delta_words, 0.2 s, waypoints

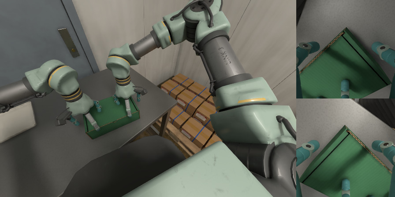R -98 434 338, 2 100 -6, -75 -2 -66, 107, tips 0 -61 147, 53 31 146, -53 32 146. L -261 433 252, 3 100 -6, -96 2 -27, 105, tips 0 61 146, 53 -30 147, -51 -31 146. Base. Camera 528, 0 75 67, 100 0 0

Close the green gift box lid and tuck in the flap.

R up 4 tipright 1 close 3t500501500i500500500m505497501 L up 5 tipaway 0 close 1t500500500i499501500m502502501 B500500500
